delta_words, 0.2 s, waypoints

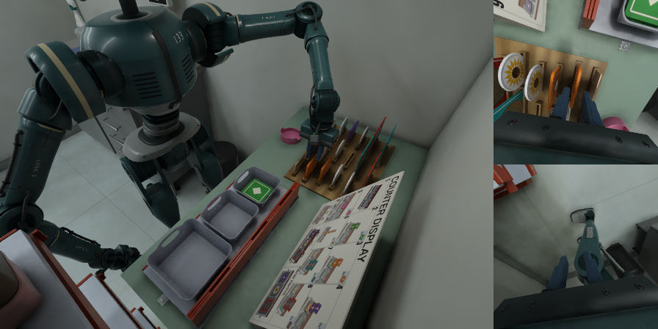R -446 944 404, 23 91 34, -71 -8 69, 30. L 214 579 611, 0 100 0, -79 0 61, 24. Base. Camera 1509, -2 71 70, 100 3 0

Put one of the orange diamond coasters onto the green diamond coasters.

R right 0 L down 20 tipaway 1
